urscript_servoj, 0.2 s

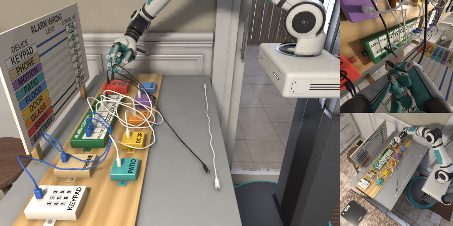R joints 24 51 81 62 62 -88, 731 -85 995, 38 68 -63, 75 17 64, 17, tips 0 32 88, 6 -4 143, -6 -9 126, -5 4 143, 18 4 103. Torso joints 734. Base. Camera 459 944 1377, 4 -87 -49, -100 -4 -1
servoj([0.4195, 0.8891, 1.4061, 1.0737, 1.0820, -1.5289])
rq_move(228)
set_thumb([0.000, 0.032, 0.088])
set_index([0.006, -0.004, 0.143])
set_middle([-0.006, -0.009, 0.126])
set_ring([-0.005, 0.004, 0.143])
set_little([0.018, 0.004, 0.103])
set_torso([0.734])
set_base([0.000, 0.000, 0.0000])

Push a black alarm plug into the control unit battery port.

servoj([0.4248, 1.0198, 1.3463, 1.2107, 1.1082, -1.6264])
rq_move(220)
set_thumb([0.000, 0.028, 0.100])
set_index([-0.006, 0.003, 0.134])
set_middle([-0.012, -0.017, 0.112])
set_ring([0.005, -0.005, 0.134])
set_little([0.020, 0.006, 0.093])
